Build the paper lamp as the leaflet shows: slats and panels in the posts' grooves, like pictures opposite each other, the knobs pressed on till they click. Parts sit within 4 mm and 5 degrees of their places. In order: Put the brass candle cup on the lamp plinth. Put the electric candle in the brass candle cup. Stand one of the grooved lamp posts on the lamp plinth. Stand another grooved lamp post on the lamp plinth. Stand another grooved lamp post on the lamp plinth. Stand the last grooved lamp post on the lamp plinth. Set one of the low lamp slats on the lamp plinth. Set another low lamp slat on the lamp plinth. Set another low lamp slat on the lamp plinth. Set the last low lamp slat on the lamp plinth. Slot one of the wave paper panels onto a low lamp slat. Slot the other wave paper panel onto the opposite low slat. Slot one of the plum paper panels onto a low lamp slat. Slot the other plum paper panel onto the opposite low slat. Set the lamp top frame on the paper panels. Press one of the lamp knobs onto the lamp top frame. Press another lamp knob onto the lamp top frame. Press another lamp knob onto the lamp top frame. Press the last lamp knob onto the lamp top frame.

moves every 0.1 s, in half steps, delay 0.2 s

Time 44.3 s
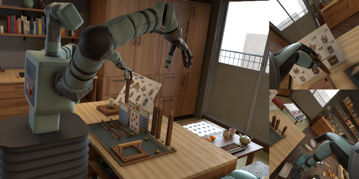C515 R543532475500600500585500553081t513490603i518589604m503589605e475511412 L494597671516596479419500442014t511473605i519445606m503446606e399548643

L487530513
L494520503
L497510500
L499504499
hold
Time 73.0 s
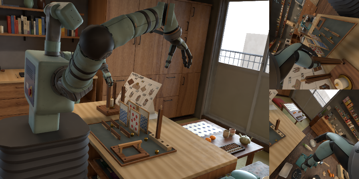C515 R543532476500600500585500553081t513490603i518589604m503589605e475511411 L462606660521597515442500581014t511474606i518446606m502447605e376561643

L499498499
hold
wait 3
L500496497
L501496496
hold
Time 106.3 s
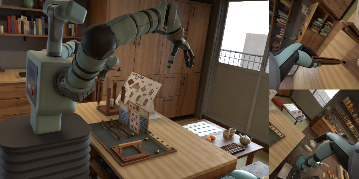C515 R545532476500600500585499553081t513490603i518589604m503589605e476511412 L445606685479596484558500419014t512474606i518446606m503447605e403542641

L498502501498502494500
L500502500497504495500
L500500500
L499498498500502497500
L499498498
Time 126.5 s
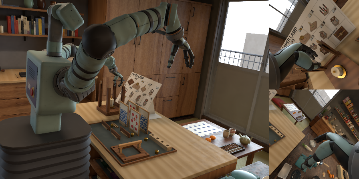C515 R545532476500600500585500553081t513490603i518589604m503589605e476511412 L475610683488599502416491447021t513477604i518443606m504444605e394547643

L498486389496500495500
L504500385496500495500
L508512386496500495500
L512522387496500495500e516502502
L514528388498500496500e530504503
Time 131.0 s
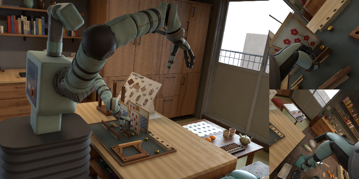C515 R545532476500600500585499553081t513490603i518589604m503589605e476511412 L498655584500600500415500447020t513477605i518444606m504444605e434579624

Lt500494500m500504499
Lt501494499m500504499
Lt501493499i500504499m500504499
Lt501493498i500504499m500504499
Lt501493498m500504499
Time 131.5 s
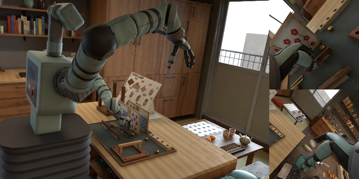C515 R545532476500600500585499553081t513490603i518589604m503589605e476511412 L498655584500600500415500447005t513468604i518450605m504451603e434579624

Lt501492498i499504499
Lt500492498m500504499
Lt500491497
Lt500490497i499505499m500505498
L497494500t500489496i500505498m500505497
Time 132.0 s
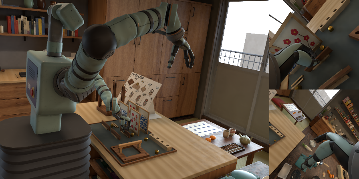C515 R545532476500600500585499553081t513490603i518589604m503589605e476511412 L498655584500600500415500447001t513466604i518452604m504452604e434579624

L497474500
L496450502
L490430510498496499500e494452521
L480416520498490499500e485440526
L464412538498480499500e472438531
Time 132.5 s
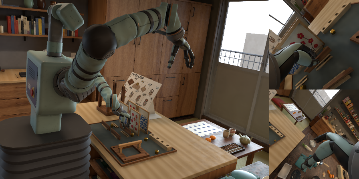C515 R545532476500600500585500553081t513490603i518589604m503589605e476511412 L497648585500600500416500446000t513466604i518452604m503453603e434576625

L452410557497468500500
L448416569497462500500
L448424576500458500500
L450430583500456500500
L452432587497456500500
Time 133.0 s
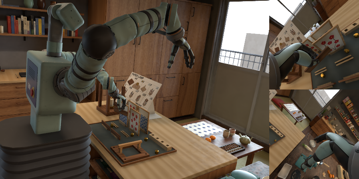C515 R545532476500600500585499553081t513490603i518589604m503589605e476511412 L486623601502600498435500424000t513466604i518452604m503453603e421556637

L454434591497456500500
L458436593500456500500
L461438596500456500500
L463440600500458500500
L466444602500458500500
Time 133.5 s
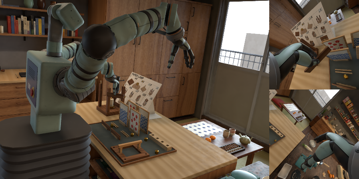C515 R545532476500600500585499553081t513490603i518589604m503589605e477511412 L476607624504600498467499406000t513466604i518452604m503453603e407544641

L468446603500456500500
L469450604500458500500
L468454606501458498500
L470460607501458498500
L468466609502458501500
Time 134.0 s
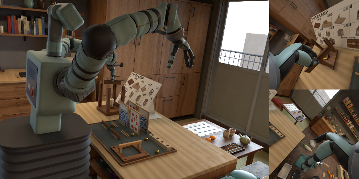C515 R545532476500600500585499553081t513490603i518589604m503589605e477511412 L469593652505600498506498400000t513466604i518452604m503453603e395536641

L468476609502458501500
L469486604503462500500
L468500593503468500500
L470514577503476500500
L477528558503486500500
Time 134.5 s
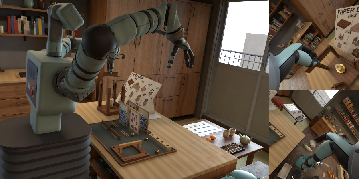C515 R545532476500600500585499553081t513490603i518589604m503589605e477511412 L461587684506600499545497411000t513466604i518452604m503453603e397537641

L482536537503492500500
L490530520
L495520506
L497512500
L498506499
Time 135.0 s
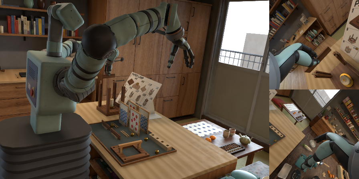C515 R545532476500600500585499553081t513490603i518589604m503589605e476511412 L457595694506600501552497415000t513466604i518452604m503453603e399541642

hold
hold
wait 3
L499496494
hold
hold
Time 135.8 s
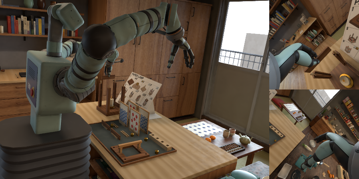C515 R545532476500600500585499553081t513490603i518589604m503589605e476511412 L457597694506600501552498415000t513466604i518452604m503453603e399542642

hold
L498498499
L498500499497502500500
L498502499496502502500
L498504499496502502500
L498510499
L498516499
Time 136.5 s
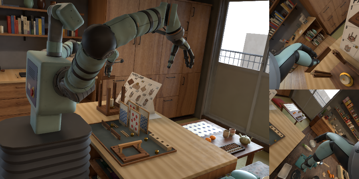C515 R545532476500600500585499553081t513490603i518589604m503589605e476511412 L457598694505600499551496414000t513466604i518452604m503453603e400542642

L498518499
L498518499
L498510499
L497502498
hold
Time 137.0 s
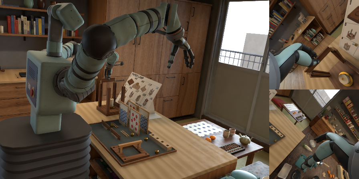C515 R545532476500600500585499553081t513490603i518589604m503589605e476511412 L458602694505600499551496414000t513466604i518452604m503453603e400544642

hold
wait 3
L498498499
L500500500
L498504499
L498508499
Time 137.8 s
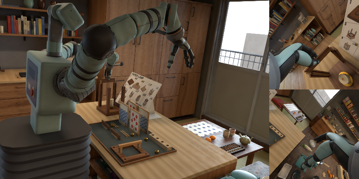C515 R545532476500600500585499553081t513490603i518589604m503589605e476511412 L457603694505600499551496414000t513466604i518452604m503453603e400545642

L498510499
L498512499
L498520499
L498528499e510508500
L498542499
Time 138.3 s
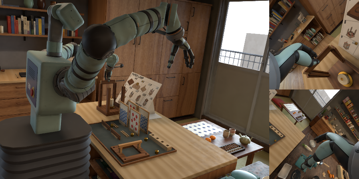C515 R545532476500600500585499553081t513490603i518589604m503589605e476511412 L458607694505600499551496414000t513466604i518452604m503453603e401546642

L498554499498500499500
L497560498495500496500
L497560498494500495500
L497560500494500495500
L497560500494500495500
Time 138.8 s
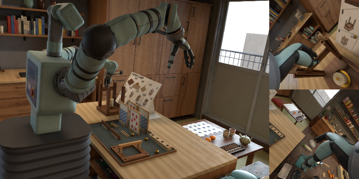C515 R545532476500600500585499553081t513490603i518589604m503589605e476511412 L458621694506600496551493414000t513466604i518452604m503453603e403552642

L497560500
L498560499498500496500
L498556499
L497550498500500500500
L497540498
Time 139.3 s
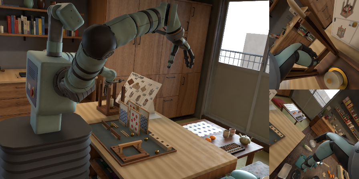C515 R545532476500600500585499553081t513490603i518589604m503589605e476511412 L457639694509599491551488415000t513466604i518452604m503453603e406562641

L498532499
L498522499
L500516497
L498506499
hold
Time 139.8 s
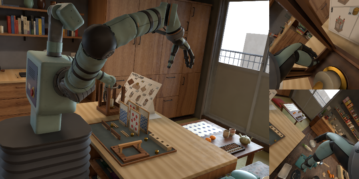C515 R545532476500600500585499553081t513490603i518589604m503589605e476511412 L457649694509599491551488415000t513466604i518452604m503453603e409569639

hold
L498496499t500492497i500504499m500503499
Lt500497499i500501499m500501499
Lt500501500i500499500m500499500
L498494499t500501500i500499500
Lt500502500i500498500m500498500
L498494499t500502500i500497500m500497500
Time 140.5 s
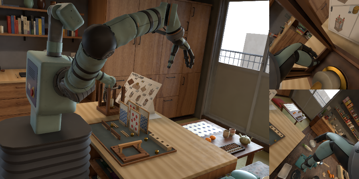C515 R545532476500600500585499553081t513490603i518589604m503589605e476511412 L457649694509599491551488415003t513467605i518451604m503452603e410570639

L498486499t500507500i500494501m500494501
L500470497t500509500i500493501m500493502
L502440497500502500500i500495501
L506412492500506500500i500498500e477442510
L512394484501516498500e473432512
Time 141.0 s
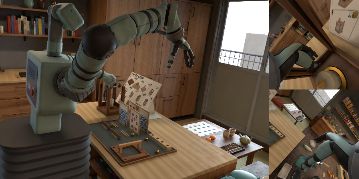C515 R545532476500600500585499553081t513490603i518589604m503589605e476511412 L458645694509599491551488415016t513474605i518445605m503446604e409568640

L518386476503528500500
L524386465503536500500t499501500
L526390455503542500500m500499500
L530400440502544501500
L534412425500544500500
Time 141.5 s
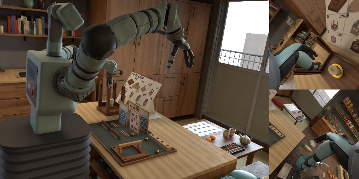C515 R545532476500600500585500553081t513490603i518589604m503589605e476511412 L463616687508599492529490405021t513477604i518444605m503444605e399550643

L531434408501542498500
L528458393503542500500
L524486385502544501500
L518508383502544501500
L510528383502544501500
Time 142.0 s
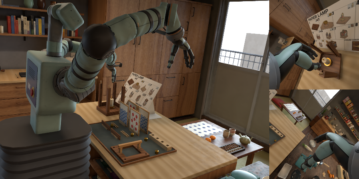C515 R545532476500600500585500553081t513490603i518589604m503589605e477511412 L470599663505600494489494401021t512478604i518444605m503443605e391540642

L505544386500544500500e506512502
L499556392500544500500e510520503
L494562395502544501500e515528504
L489570402502542501500
L487574408503542500500
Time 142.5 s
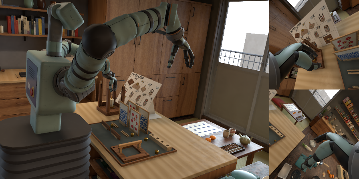C515 R545532476500600500585500553081t513490603i518589604m503589605e477510412 L471610633502600495450497414021t512478604i518444605m503443605e391543643

L485582416503542500500
L485584426504540501500
L485582444503534500500
L486578459500524500500
L491568476500514500500
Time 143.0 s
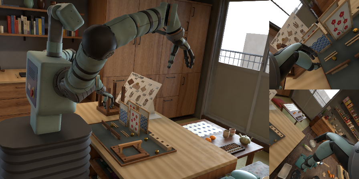C515 R545532476500600500585499553081t513490603i518589604m503589605e477511412 L467632610500600499421500439021t512478604i518444605m503443605e397557643

L494556488e510538493
L496540495500502500500e509524494
L497524498e504516495
L496514499e502510497
L497504500
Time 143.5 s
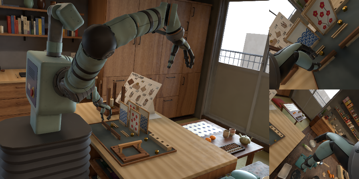C515 R545532476500600500585499553081t513490603i518589604m503589605e477511412 L465648606500600500415499447021t512478604i518444605m503443605e399569642

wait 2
L500498500
hold
L497500500
L497510500501500498500
L499522502
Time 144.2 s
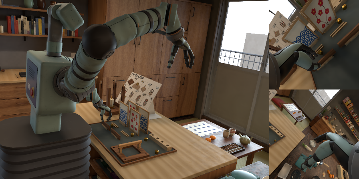C515 R545532476500600500585499553081t513490603i518589604m503589605e477511412 L465650605500600500415499447021t512478604i518444605m503443605e399571641

L498524499
L498518499
L498508499
hold
L497498500
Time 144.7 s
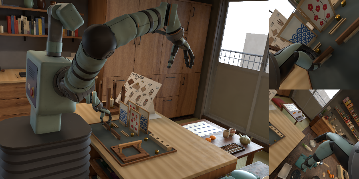C515 R545532476500600500585499553081t513490603i518589604m503589605e477511412 L465655606500600500415500447021t512478604i518444605m503443605e399575640

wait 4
L499498502
hold
hold
hold
Lt500496500i500503500m500503500
Lt500495500m500504500
hold
Lt501495500i500503500m500504499
